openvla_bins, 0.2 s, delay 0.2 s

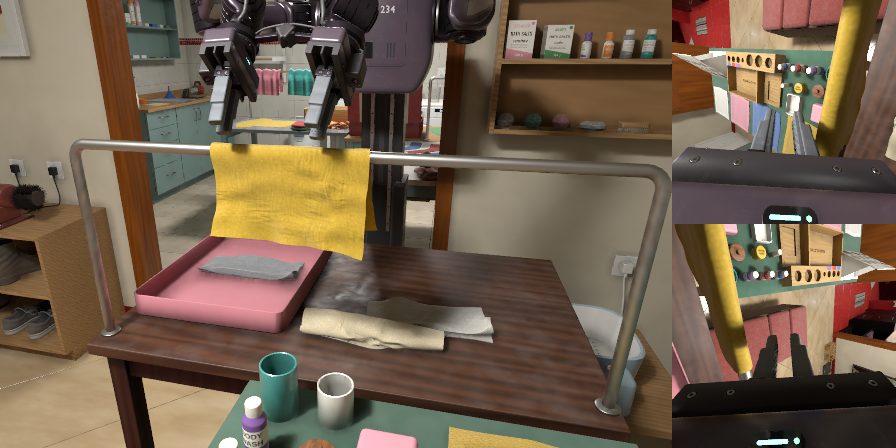R -164 -147 654, -7 93 -37, -18 -38 -91, 14. L -27 -135 623, -24 91 -33, 18 37 91, 20. Base. Camera 510, 0 -94 -35

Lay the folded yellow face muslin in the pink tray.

128 125 129 128 128 128 47 129 125 129 128 128 128 46 128 128 128
